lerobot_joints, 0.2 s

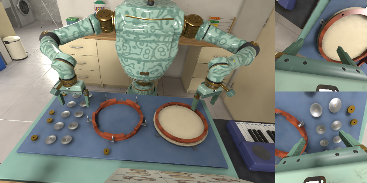R joints 74 61 -68 106 114 -112 79, 480 -326 102, 0 0 -100, 0 -100 0, 110. L joints 75 64 -73 120 112 -110 115, 430 295 103, 0 1 -100, 42 -91 0, 110. Torso joints 261. Base. Camera 991 -29 603, -78 -1 -62, -5 100 5
{"right_j1.pos": 73.7, "right_j2.pos": 60.6, "right_j3.pos": -67.8, "right_j4.pos": 106.1, "right_j5.pos": 113.8, "right_j6.pos": -112.4, "right_j7.pos": 79.4, "right_grip.pos": 100, "left_j1.pos": 75.0, "left_j2.pos": 64.1, "left_j3.pos": -72.7, "left_j4.pos": 119.9, "left_j5.pos": 112.4, "left_j6.pos": -109.9, "left_j7.pos": 114.6, "left_grip.pos": 100, "t1.pos": 261.4, "forward.pos": 0.0, "left.pos": 0.0, "turn_left.pos": 0.0}

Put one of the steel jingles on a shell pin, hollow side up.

{"right_j1.pos": 74.1, "right_j2.pos": 61.4, "right_j3.pos": -67.7, "right_j4.pos": 107.3, "right_j5.pos": 113.5, "right_j6.pos": -111.9, "right_j7.pos": 79.7, "right_grip.pos": 100, "left_j1.pos": 75.9, "left_j2.pos": 64.5, "left_j3.pos": -73.0, "left_j4.pos": 120.6, "left_j5.pos": 112.7, "left_j6.pos": -109.8, "left_j7.pos": 115.0, "left_grip.pos": 100, "t1.pos": 254.5, "forward.pos": 0.1, "left.pos": 0.0, "turn_left.pos": 0.0}
